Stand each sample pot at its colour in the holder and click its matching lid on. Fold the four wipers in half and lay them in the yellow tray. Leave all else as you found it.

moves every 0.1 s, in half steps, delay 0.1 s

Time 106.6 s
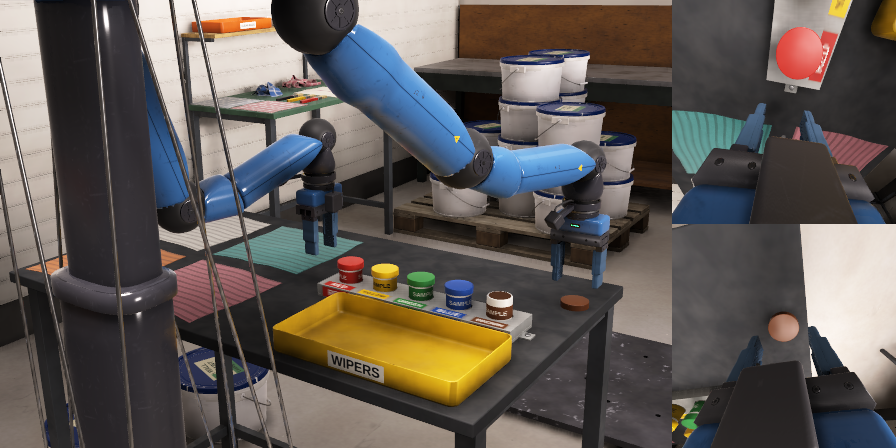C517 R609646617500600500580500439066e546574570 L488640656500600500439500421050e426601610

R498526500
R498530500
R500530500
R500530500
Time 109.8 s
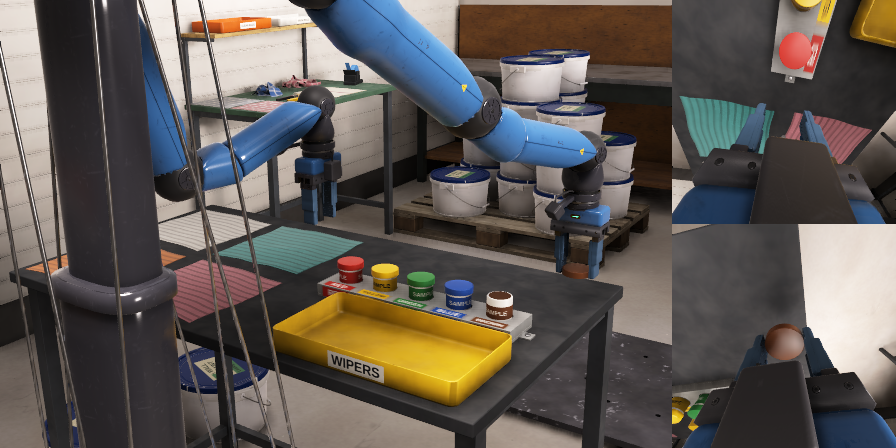C517 R609641617500600500580500439052e549554573 L488623656500600500439500421050e426586610

Re507474504
L500498500
hold
hold
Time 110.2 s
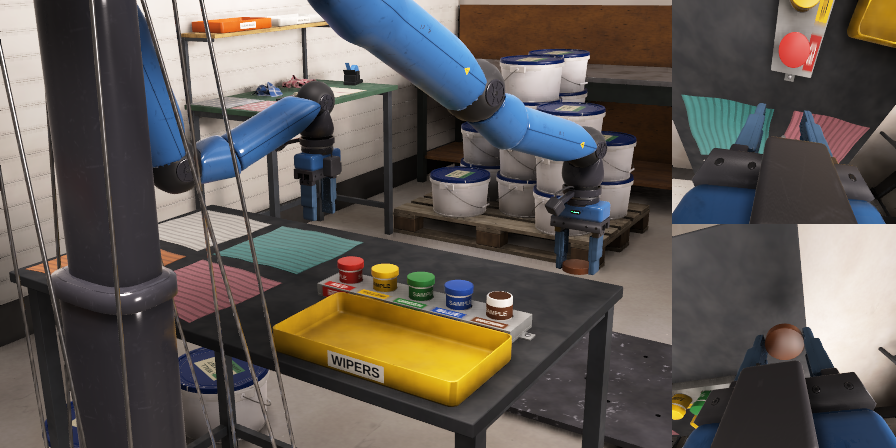C517 R609640617500600500580500439052e551548574 L488621656500600500439500421050e426582610

R498498500
R491496496
R478496489
R464492479
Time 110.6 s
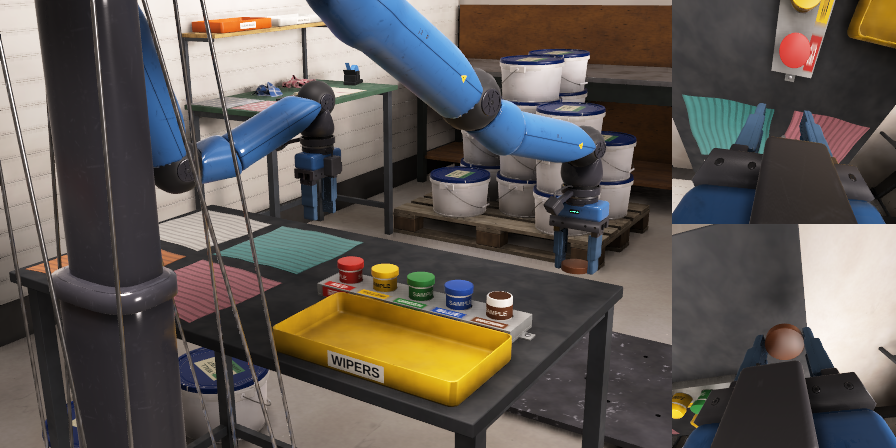C517 R608640617500600500580500439052e549551573 L488621656500600500439500421050e426582610

R451490472
R441490465
R433488461
R429488460
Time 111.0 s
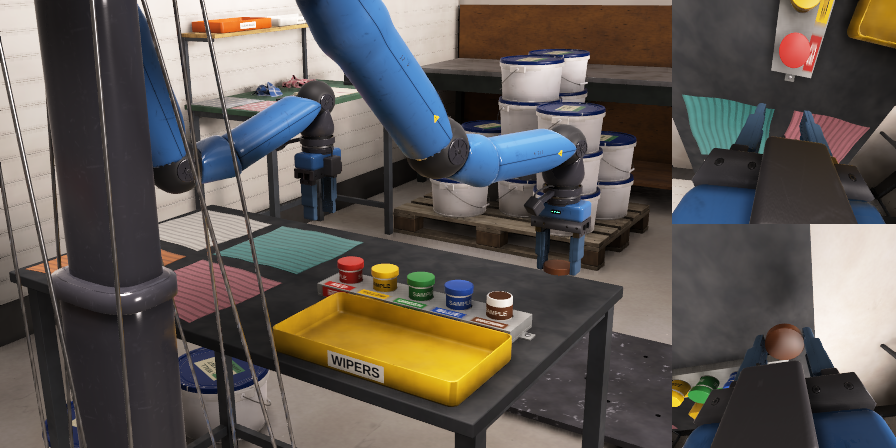C517 R596637610500600500580500439052e535567563 L488621656500600500439500421050e426582610

R429488460
R429490460
R431494461
R435498464
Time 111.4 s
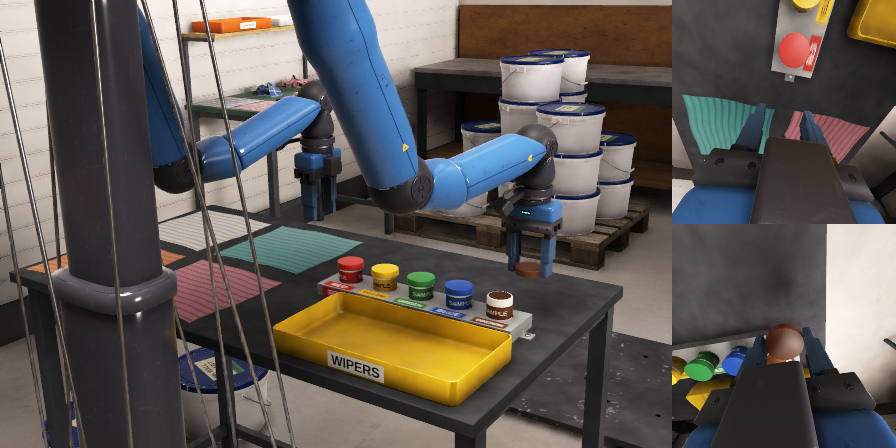C517 R581635602501600500580500439052e520578553 L488621656500600500439500421050e426582610

R438500467
R453502474
R471502483
R485500492
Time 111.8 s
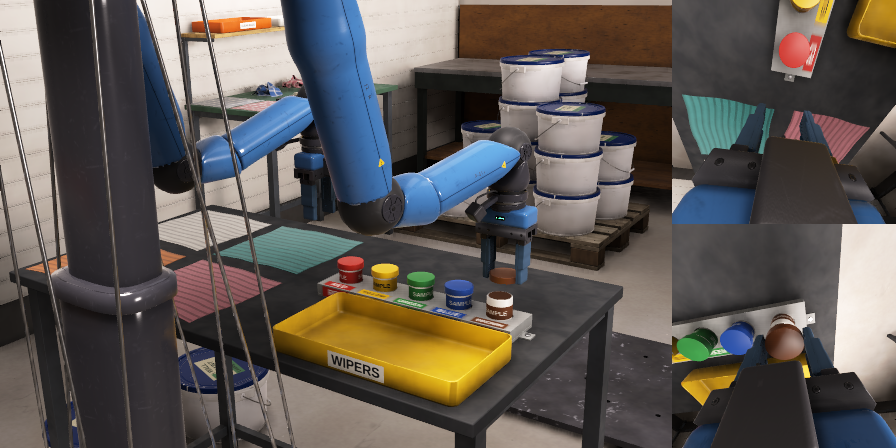C517 R569635595500600500580500439052e509583544 L488621656500600500439500421050e426582610

hold
R500500500
hold
hold
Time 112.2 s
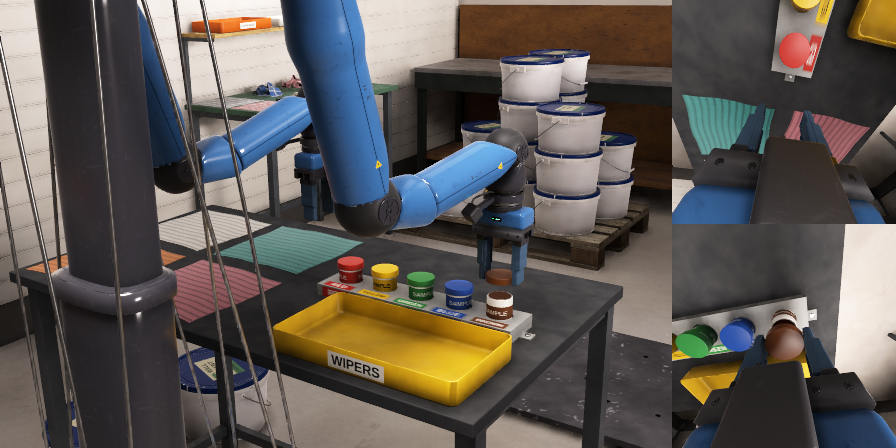C517 R568635594500600500580500439052e507584543 L488621656500600500439500421050e426582610

R498504500
R498510500
R498514500
R500516500
R500516502
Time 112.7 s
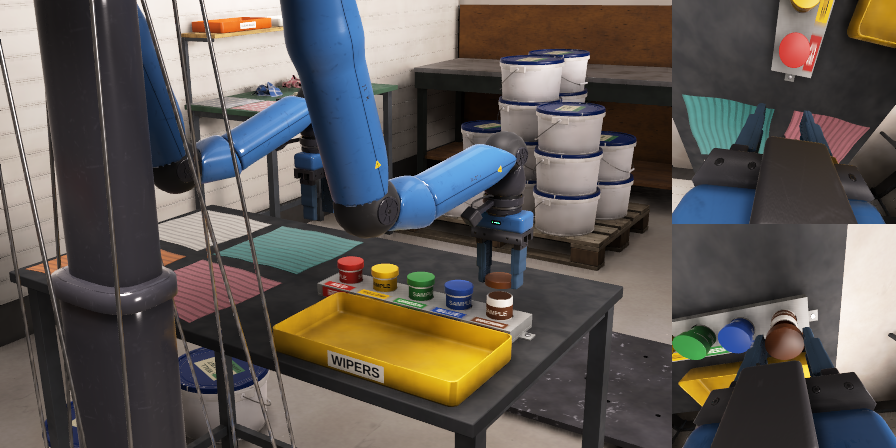C517 R568637594500600500580500439052e507584543 L488621656500600500439500421050e426582610

R498516500
R500516500
R500516500
R500514500
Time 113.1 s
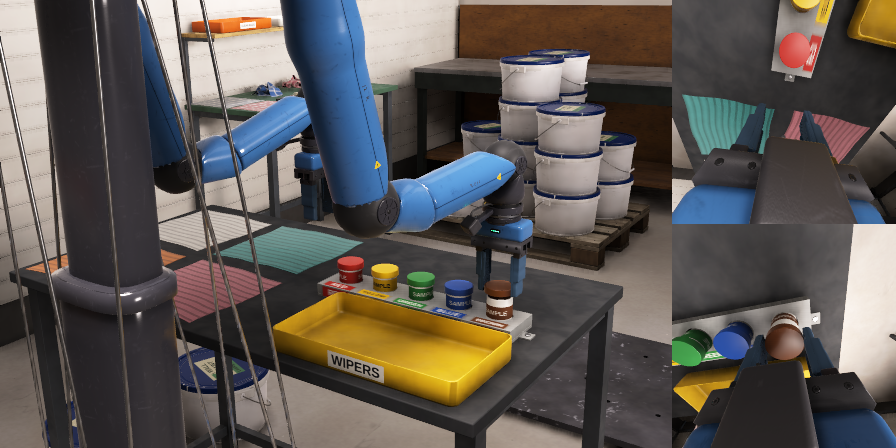C517 R568641594500600500580500439052e507584543 L488621656500600500439500421050e426582610

R500514500
R498516500
R500516500
R500516500
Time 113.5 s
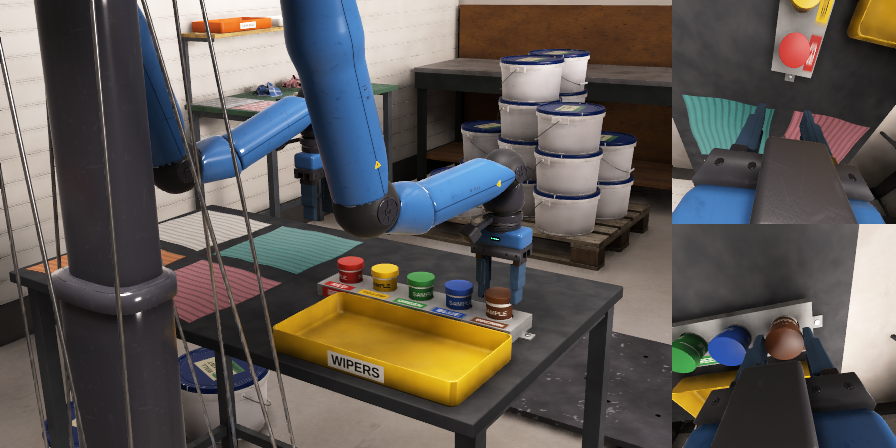C517 R568644594500600500580500439052e507584543 L488621656500600500439500421050e426582610

R500522500
hold
R498522500
hold
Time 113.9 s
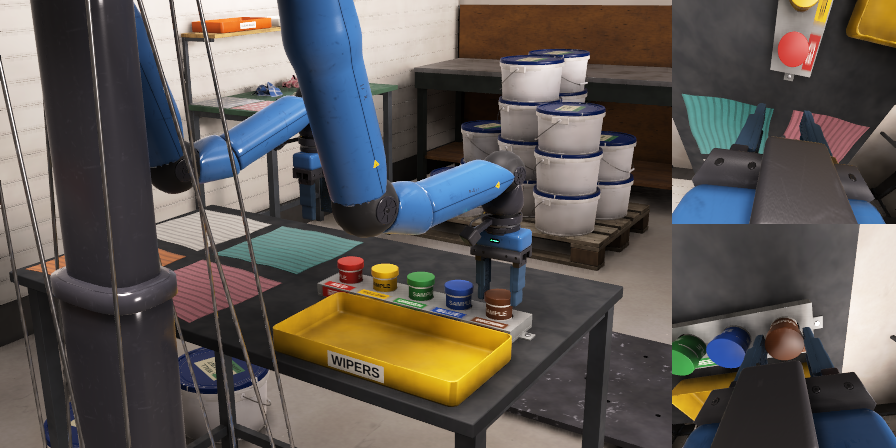C517 R568645595501600500580499439052e507584543 L488621656500600500439500421050e426582610

hold
R499512498
R499506498
R498498500
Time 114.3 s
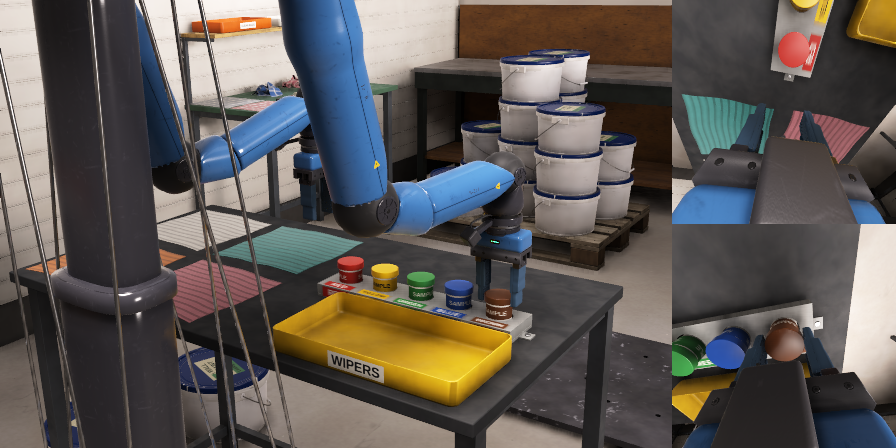C517 R568645595501600500580500439052e507584543 L488621656500600500439500421050e426582610

R498492500
R498486500
R498484500
hold
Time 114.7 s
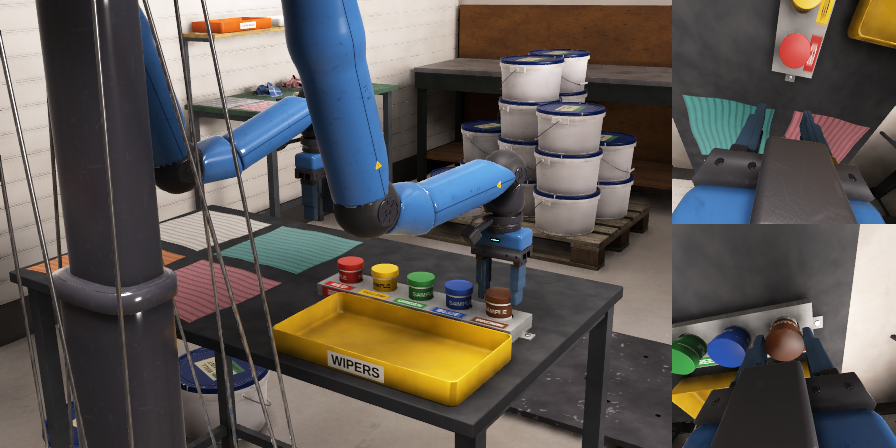C517 R568644595500600500580500439052e507584543 L489621656500600500439500421050e426583610

R498496500
hold
hold
R498502500
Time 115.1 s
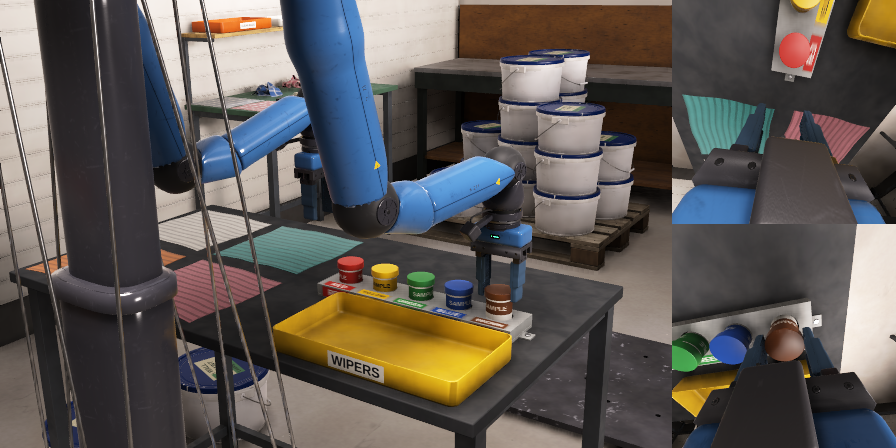C517 R568643595501600500580500439052e507584543 L488621656500600500439500421050e426582610

R498508500
R498510500
R498508500
R498504500
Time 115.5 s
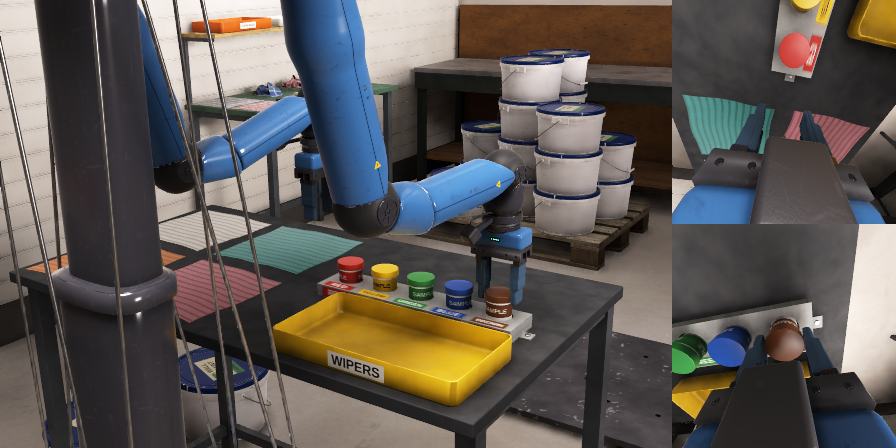C517 R568644595500600500580500439052e507584543 L488621656500600500439500421050e426582610

hold
hold
R498500500500500500514
hold
hold
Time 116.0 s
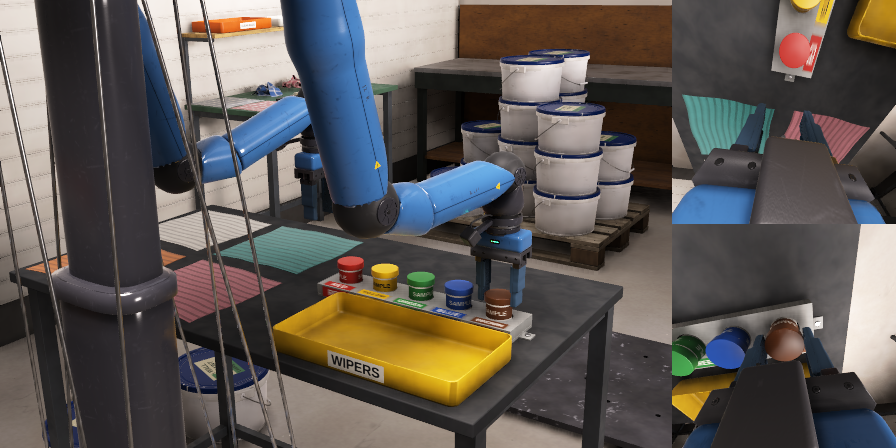C517 R568645594501600500580500439052e507584543 L488621656500600500439500421050e426582610

hold
hold
hold
R502488500
R500476500
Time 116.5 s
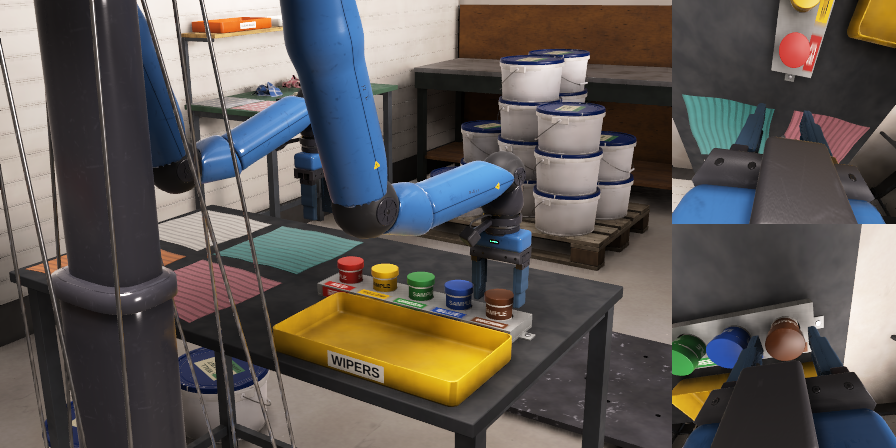C517 R568645595500600500580500439066e507584543 L488621656500600500439500421050e426582610

R498458500
R496446501
R490446508500490500500
R480458516500480500497
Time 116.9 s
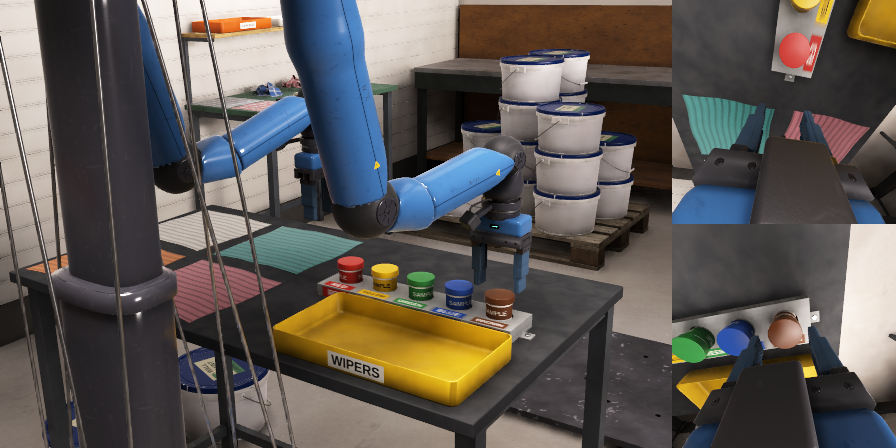C517 R568637595501600500580500439066e507584543 L488621656500600500439500421050e426582610

R475472519500474502500
R474484521500468502500
R472488524500466500500
R470492524500466500500
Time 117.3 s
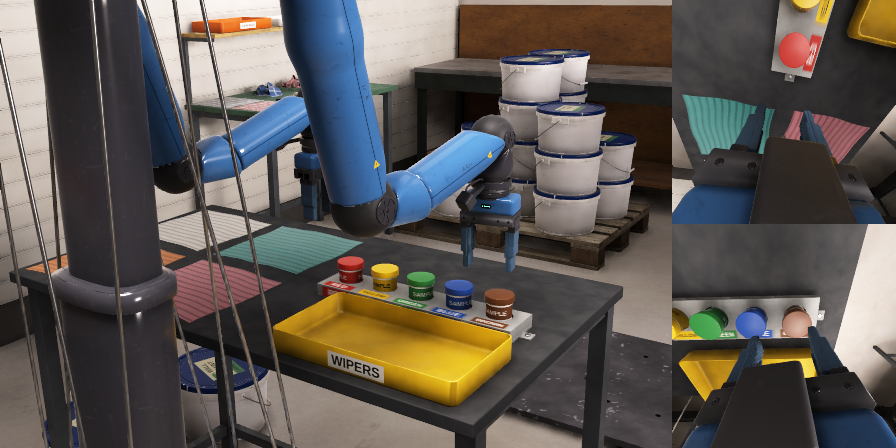C517 R563630599500600500590500456066e506584544 L488621656500600500439500421050e426582610

R470492524500466500500
R467492525500466500497
R467494525502466500500
R470494524502466500500
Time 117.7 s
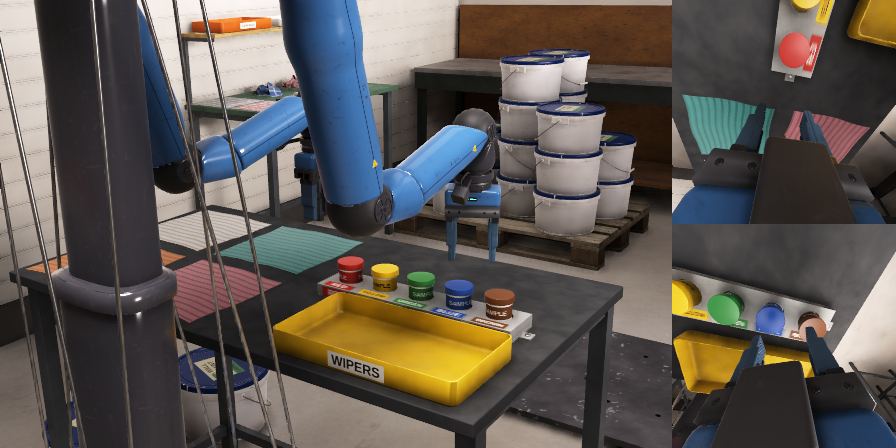C517 R556628604500600500598500481060e504584545 L488621656500600500439500421050e426582610

R470492524500466500500
R469492525500466500497
R469492525500464500500
R470492524500466500500
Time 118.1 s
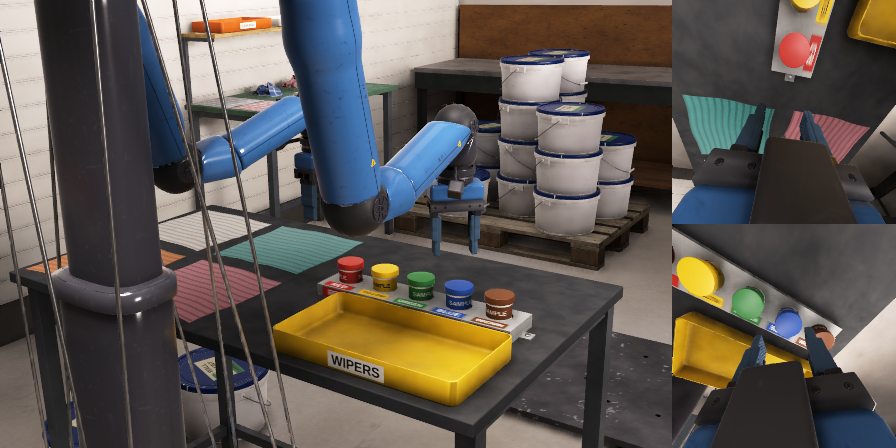C517 R550627609500600500600500504057e503584546 L488621656500600500439500421050e426582610

R468492523500466500500
R467492525500466502497
R469492525500466502500
R470492524500466500500
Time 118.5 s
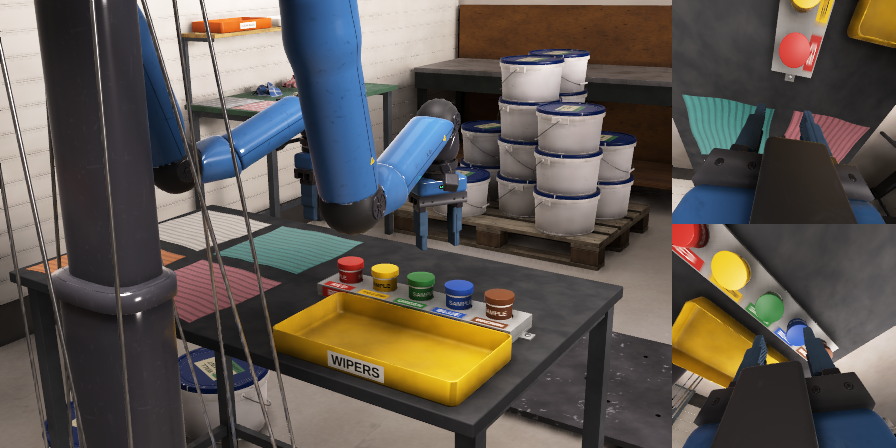C517 R542625615500600500594500534054e502584548 L488621656500600500439500421050e426582610

R470492524500466500500
R469492525500466500500
R469492525502466500500
R470492524502466500496
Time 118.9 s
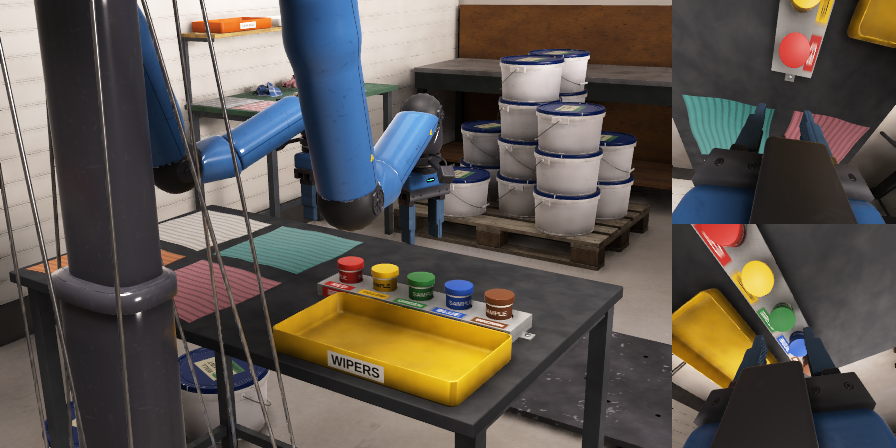C517 R535623620500600500582500557054e501583550 L488621656500600500439500421050e426582610

R470492522500468500500
R474494521500472500500
R482496516500480500500
R487496509500486500500
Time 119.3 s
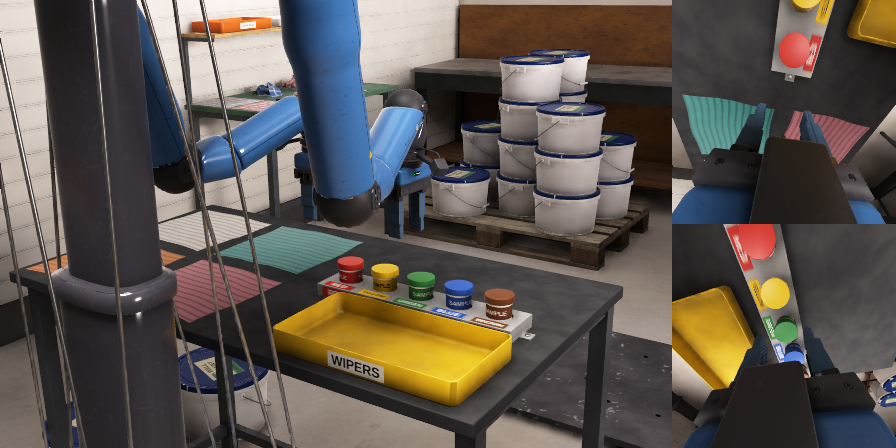C517 R529622625500600500565499576050e500583553 L488621656500600500439500421050e426582610

R493498502
hold
hold
R500500500
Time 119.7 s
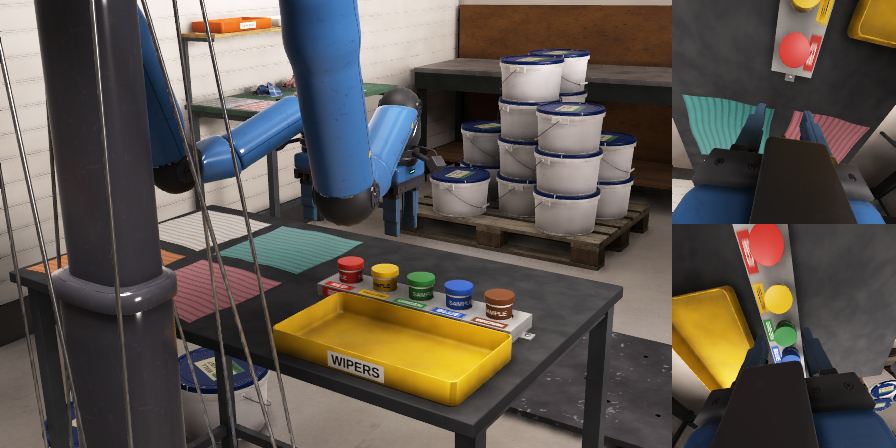C517 R527621627500600500561499580050e500582554 L488621656500600500439500421050e426582610

hold
B498503500
B495508500
B492515500
B489520500
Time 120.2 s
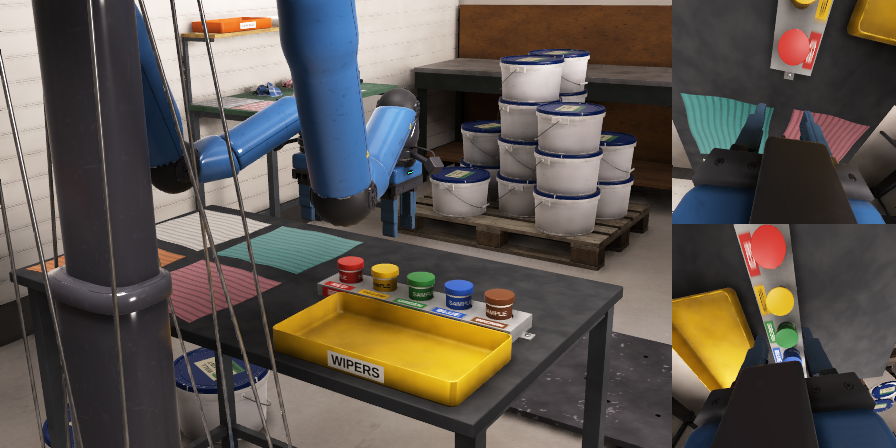C517 R525622627500600500561500579050e498582554 L486621656499600500439500421050e424582610

B486526500
B484530500
B482534500
B479538501
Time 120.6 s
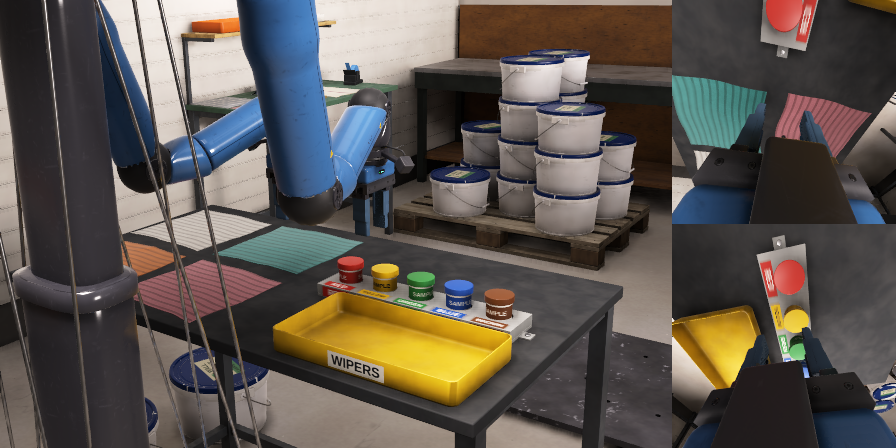C517 R511621629500600500561500579050e486582556 L472621659500600500439500421050e412582612

B478541501
B477543500
B476544500
B475545500
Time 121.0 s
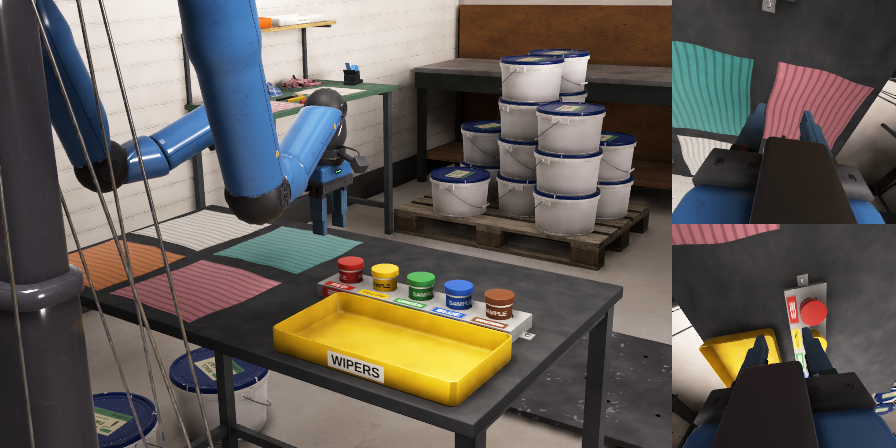C517 R490621633500600500561500580050e466582559 L451621662500600500439500420050e392582615

B476545501
B476544501
B477542500
B479539500
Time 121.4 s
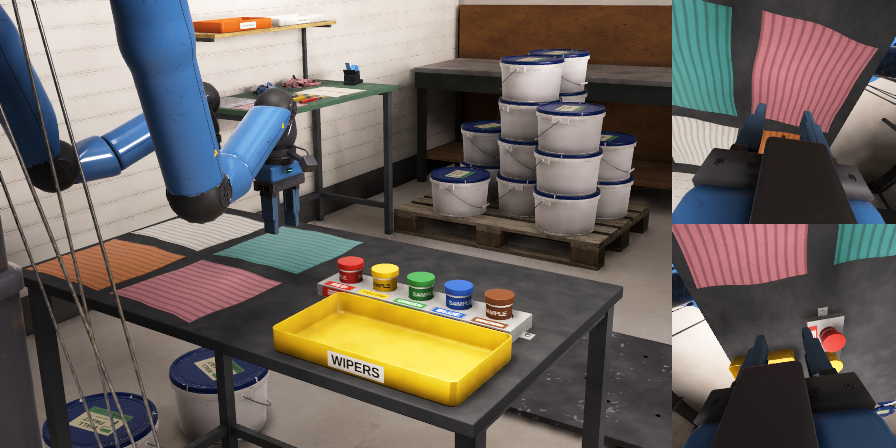C517 R467621636500600500560499580050e444582563 L428621665500600500440500420050e369582619

B481536500
B482532500
B485527500
B488522501
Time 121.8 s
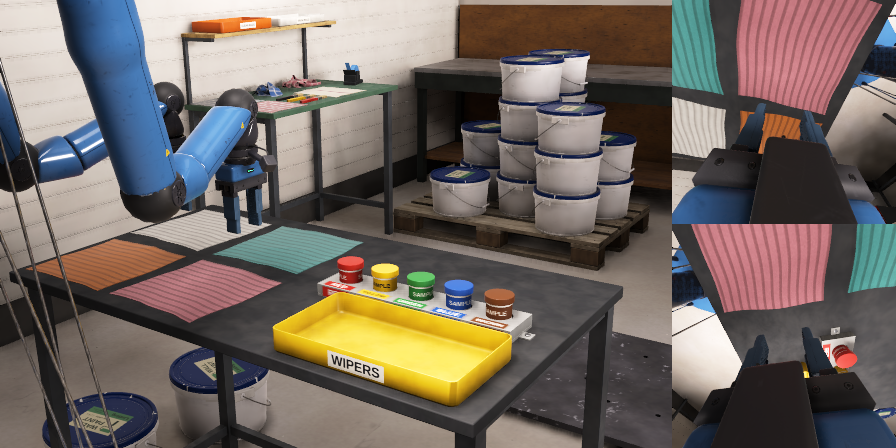C517 R450621639501600500560499580050e425582566 L411621668500600500440500420050e351582622

B491517500
B494512500
B497505500
hold
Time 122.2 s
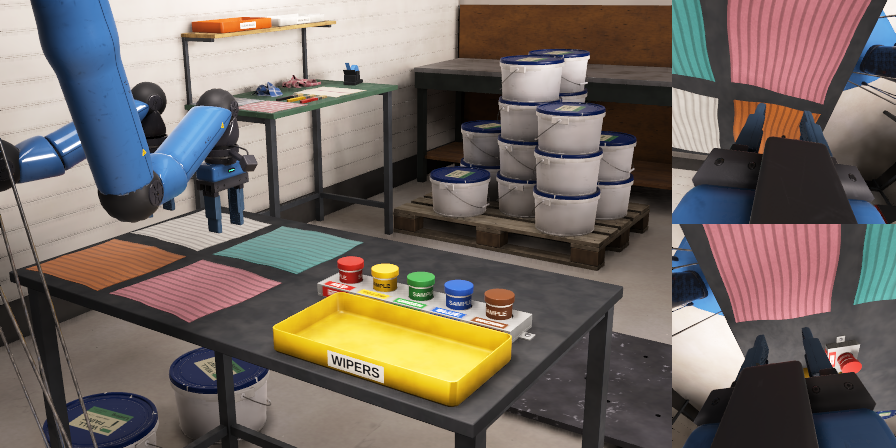C517 R442621640501600500560499580050e417582567 L403621669500600500440500420050e342582623

hold
hold
hold
hold
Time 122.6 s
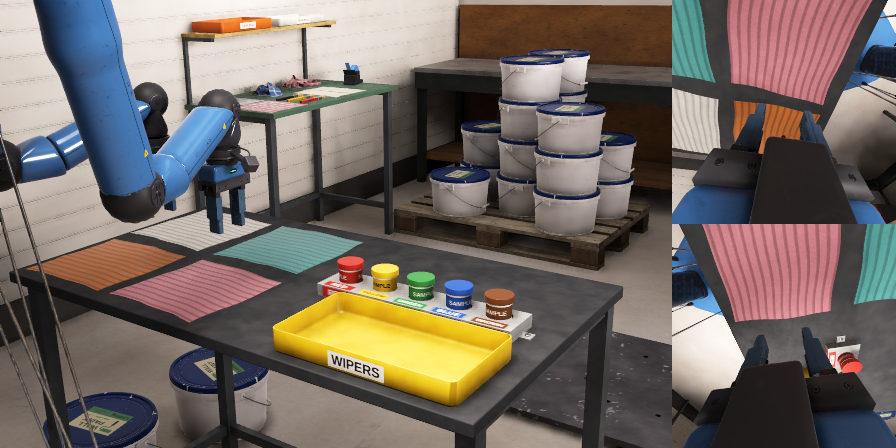C517 R443622640500600500560500580050e416582567 L404621669500600500440500420050e342582623

R498504501 L498506501
R498512500 L500514502
R500524498500502500500 L502524500500502500500
R503534497 L504532501
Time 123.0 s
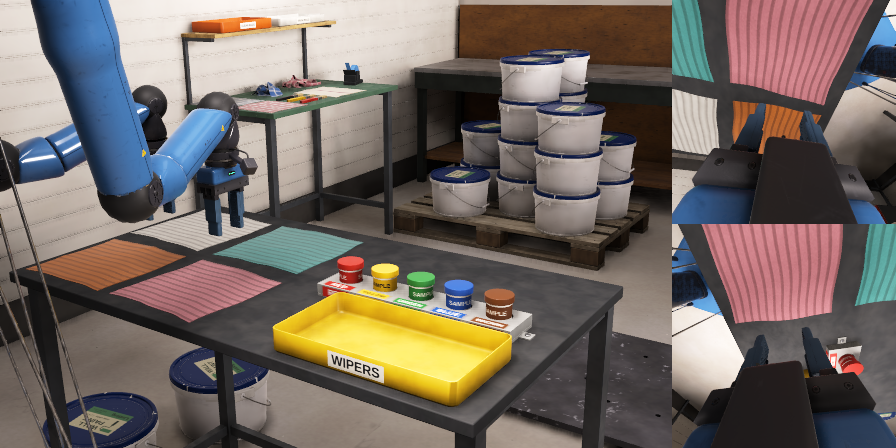C517 R443623640500600500561500580050e416582567 L404623670500600500439500420050e342583623

R501544496500504500500 L503544503500504500500
R499552498500504500500 L501552504500504500500
R499556498500504500500 L501558504500504500500
R499558498500504500500 L501560504500504498500
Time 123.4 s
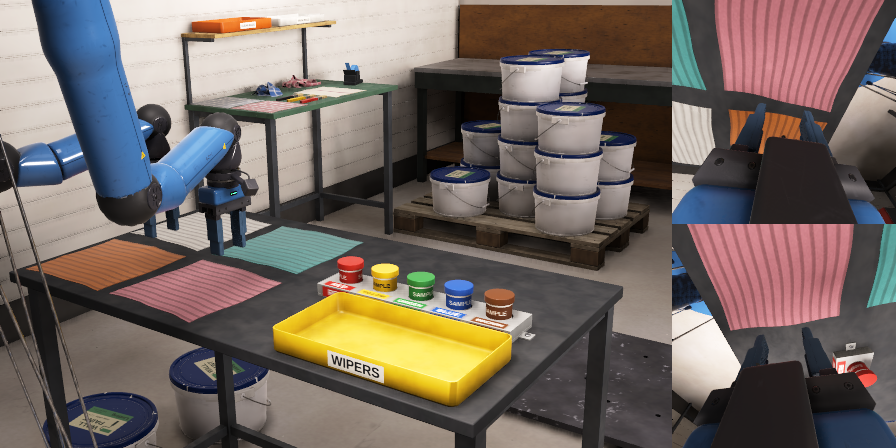C517 R443634639500600500563500578050e416583565 L405634670499600500437499422050e341583622

R499560496500504500500 L503560503500504498500
R501562496500504500500 L503560503500504500500
R500558498500504500500 L503558503502504500500
R500552498 L501554502
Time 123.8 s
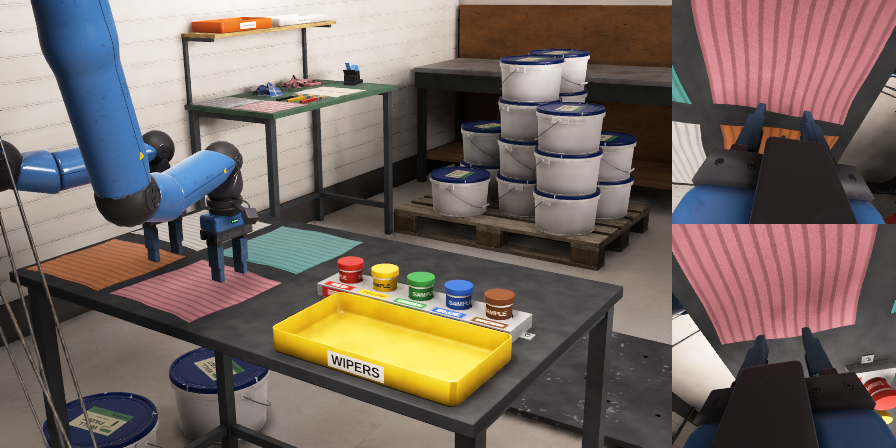C517 R443648639500600499565501576050e415583564 L405648671500600500435499424050e342583623

R500544500 L500546500
R500536500 L498536500
R500524500 L498524500
R500514500 L500514500
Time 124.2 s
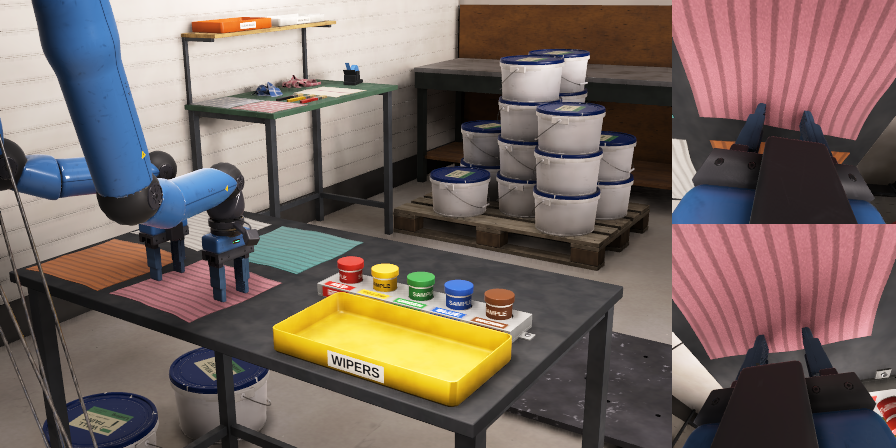C517 R443657639500600499566501575050e416583565 L405657671500600500434500425050e343582624

hold
L500504500
R500504500
hold
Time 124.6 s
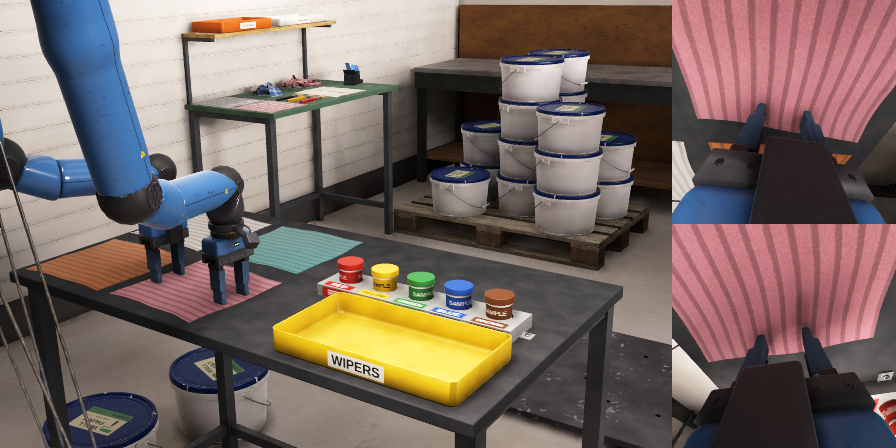C517 R443658639500600500566500575050e416583566 L405658671500600501434500425050e343582624

R500504500500500500491 L500504500498500500490
L500504500498500500490
L500504500500500500490
hold
hold
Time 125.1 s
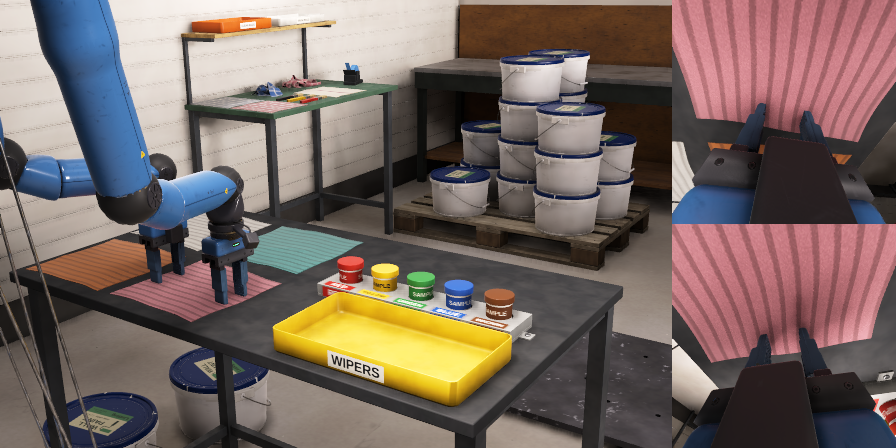C517 R443658639500600500566500575042e416583566 L405658671500600500434500425050e343582624

L500504500500500500503
R500504500500500500495 L500504500500500500495
hold
hold
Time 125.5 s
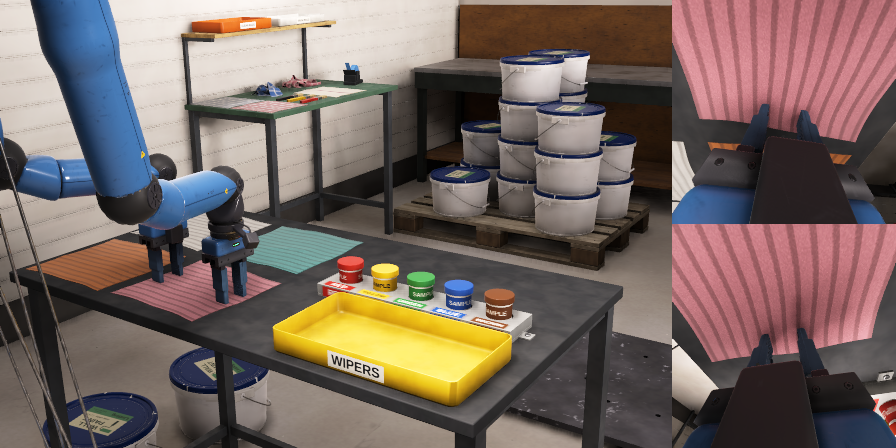C517 R443658639500600500566500575038e416583566 L405658671500600501434500424044e343582624

hold
hold
hold
R500504500500500500492 L500504500498500500493
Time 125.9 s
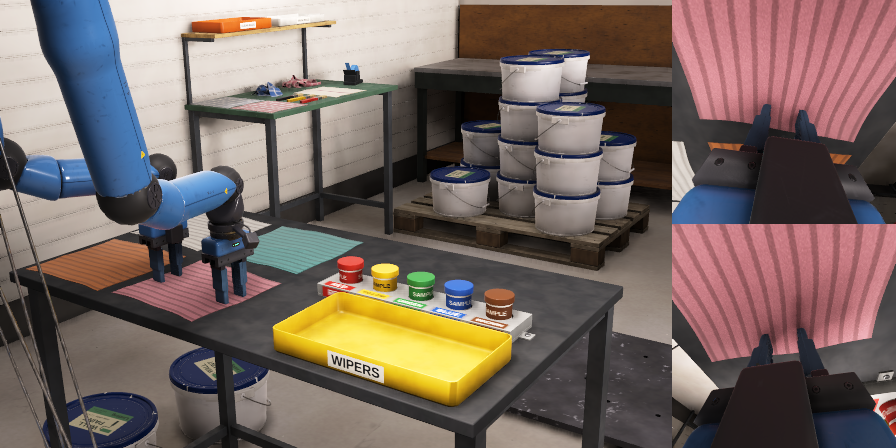C517 R443658639501600500566500575037e416583565 L405658671500600501434500425037e343582624

hold
hold
hold
R500504500500500500494 L500504500500500500493
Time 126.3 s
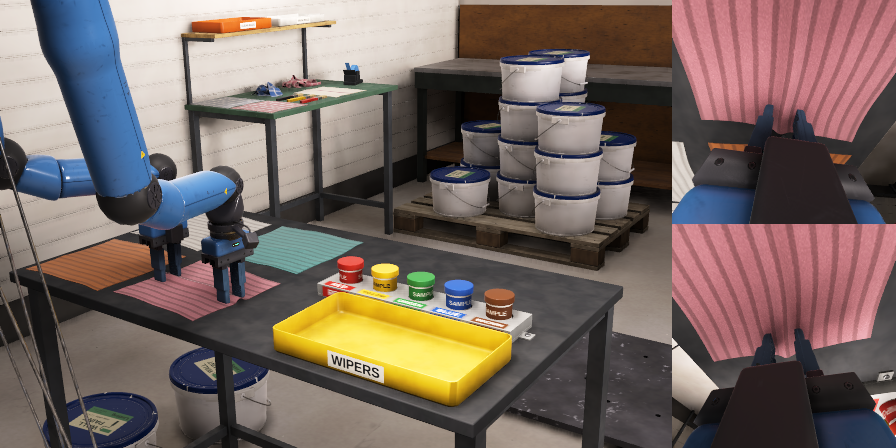C517 R443658639501600500566500575030e416583565 L405658671500600500434500425031e343582624

hold
hold
R502504500502500500493 L500504500500500500494
hold
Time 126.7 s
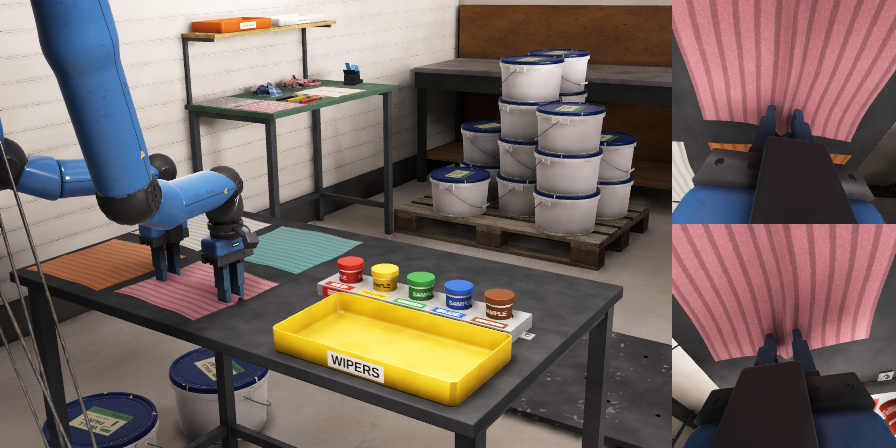C517 R443658638501600500566500575025e416583565 L405658671500600500434500424024e343582624

hold
R502504500500500500494 L500504500500500500493
hold
hold
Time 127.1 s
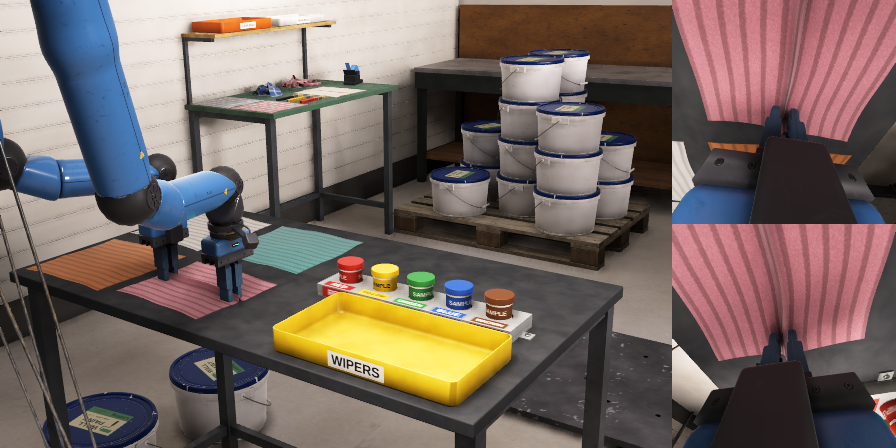C517 R443658638500600500566499575013e416583565 L405658671500600501434500424013e343582624

R501504502500500500493 L500504500498500500495
R501504502500500500493
R500504500500500500505
R500504500500500500495 L500504500500500500495
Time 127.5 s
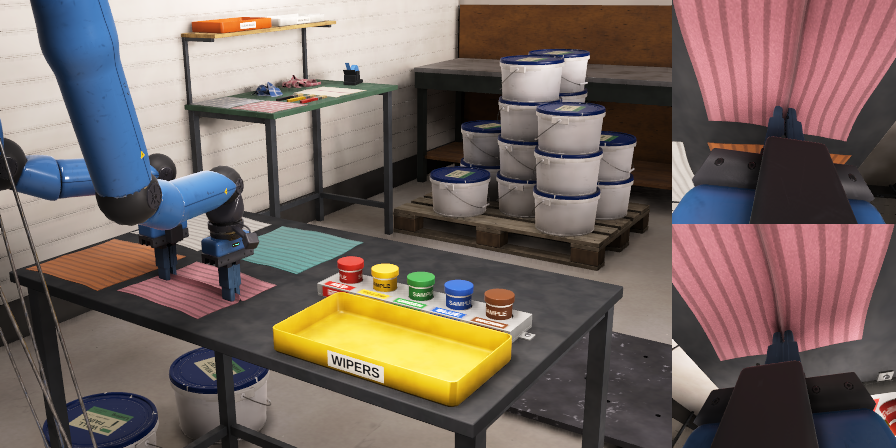C517 R443658639500600500566500575003e416583565 L405658671500600500434500424006e343582624

hold
hold
hold
hold
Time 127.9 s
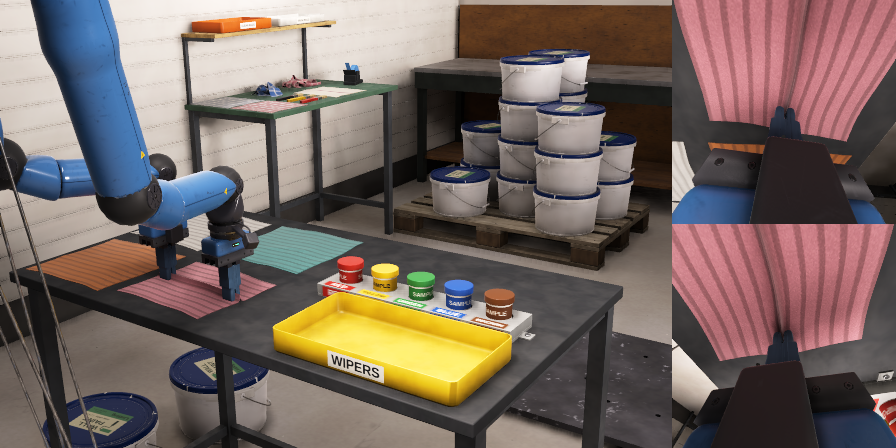C517 R443658639501600500566499575003e416583565 L405658671500600500434500424002e343582624

hold
R500498500 L500498500
R500490500 L500492500
R500480500 L500480500
R500470500 L500468500
R500460498 L499458498
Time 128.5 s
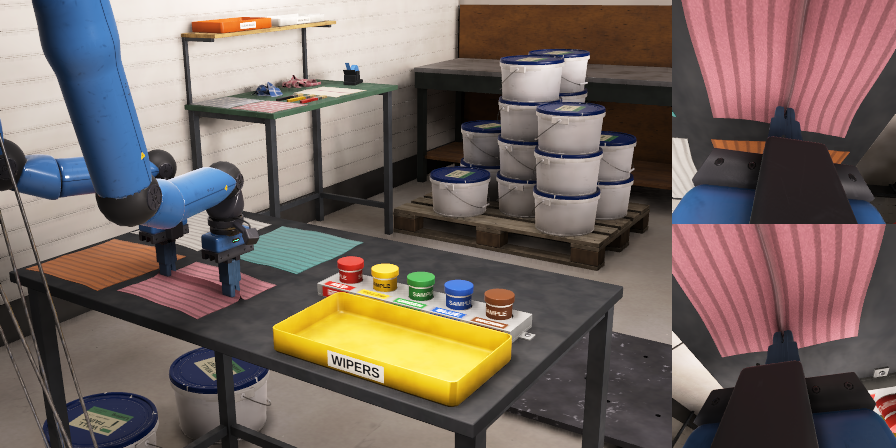C517 R443655639500600500566500575003e415583565 L405655671500600500434500424002e343582624

R499452498 L499454498
R498450500 L498452500
R500450500 L500450500
R502450500 L500450500500500500500
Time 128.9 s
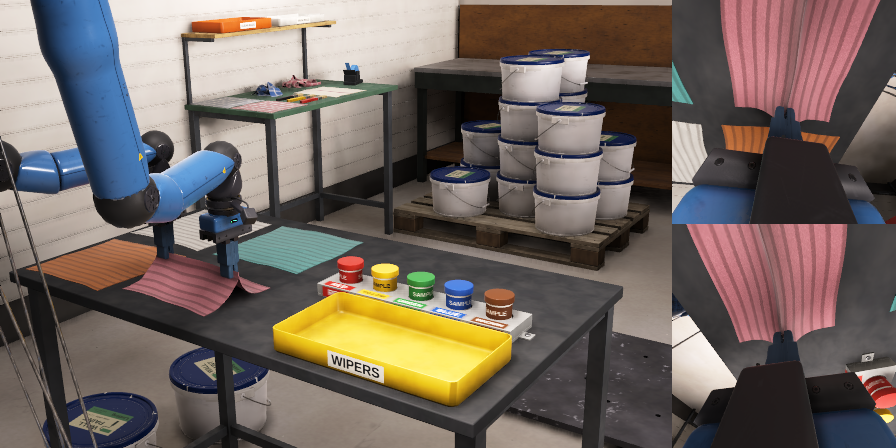C517 R443644639501600500566499575003e415583563 L405644671500600500434500424002e341583623

R501450502502498499500 L500448500502500499500
R501450502505498495500 L499448498505498495500
R500450500506496493500 L497450497508496494500
R500448500508496494500 L497450497508496494500
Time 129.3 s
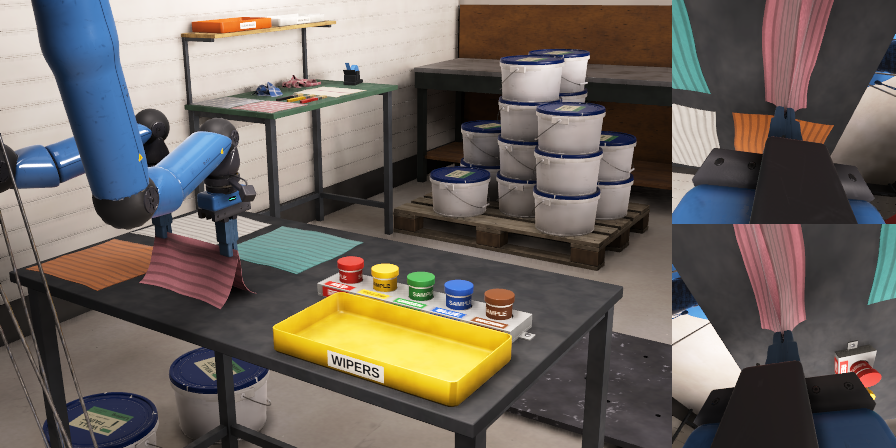C517 R443633639503600503565496576003e415584563 L405633671503600503435504424002e340583622

R501450502508496494500 L499450498508496494500
R501452502508496494500 L499450498508496494500
R503452503508496494500 L499454498508496494500
R503458503508496494500 L499460498507496496500
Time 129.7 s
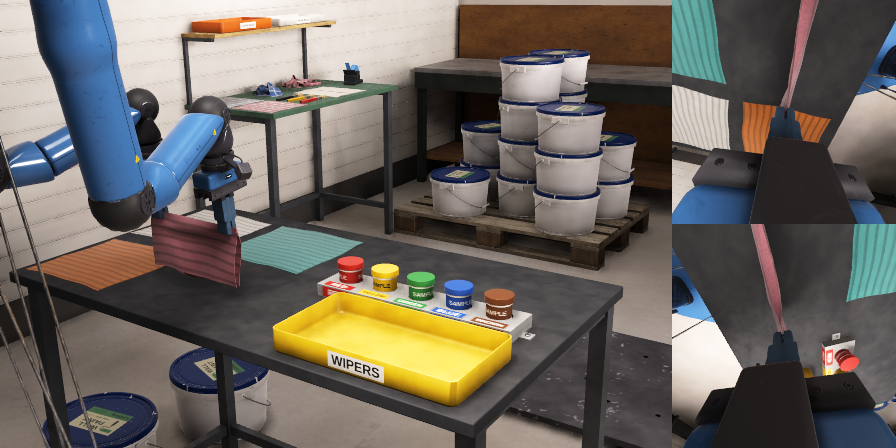C517 R443623639507599509562489578003e414584561 L405623670507599509438511423002e338584619

R501466502505498495500 L499466498507496498500
R500476502503498497500 L498474500505498497500
R500484502502498499500 L500484500
R500492500 L500494500
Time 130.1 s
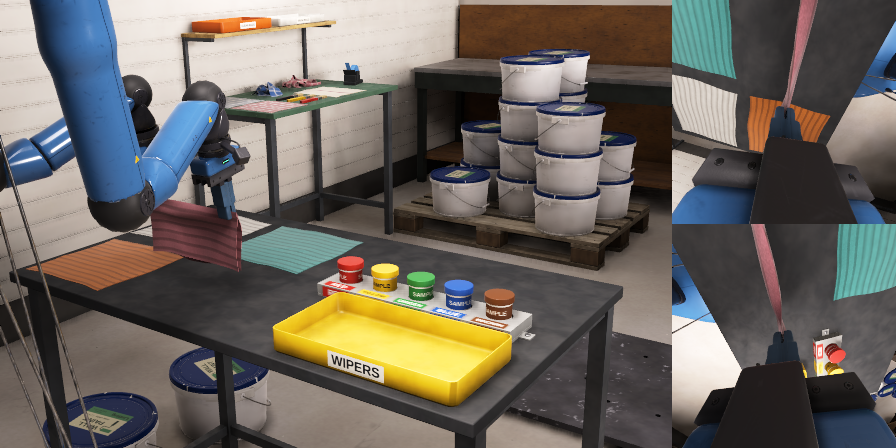C517 R444616640510599513560483578003e414584561 L404615670510599514440517422002e337584618

L500498500
hold
hold
hold
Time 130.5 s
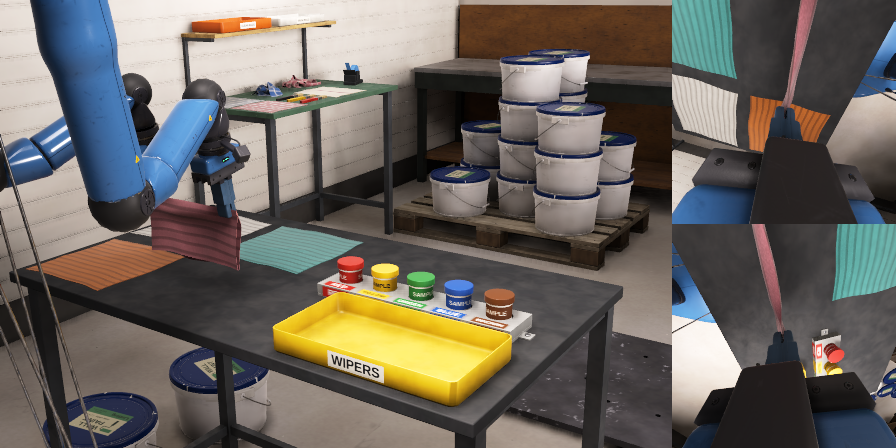C517 R444615640510599514560483578003e414584561 L404615670510599514440517422002e337584618

hold
hold
hold
hold
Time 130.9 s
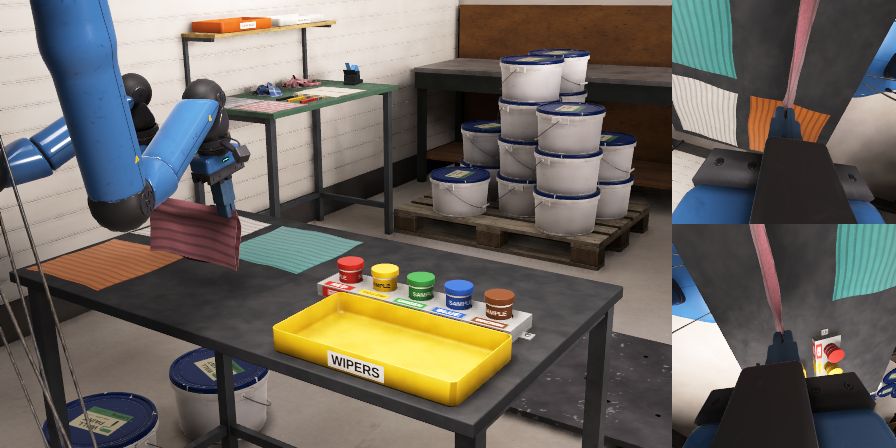C517 R444615640510599514560483578003e414584561 L404615670510599514440517422002e337584618

hold
hold
hold
hold
